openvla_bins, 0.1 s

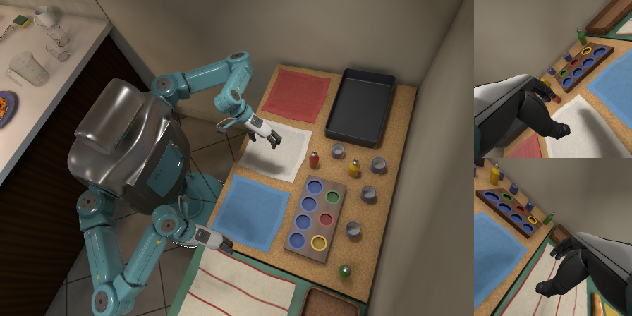R -60 274 1002, 20 43 88, 89 28 -35, 64, tips 15 7 124, 21 86 126, 4 88 125. L 98 -58 1125, 21 43 88, -89 -28 35, 64, tips 15 -7 124, 21 -86 126, 4 -87 125. Base. Camera 1984, -21 -43 -88

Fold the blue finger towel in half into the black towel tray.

133 126 137 128 128 128 126 129 140 127 128 119 128 128 122 128 125 141 130 128 128 128 124 129 116 127 128 137 128 128 134 128 128 128 128
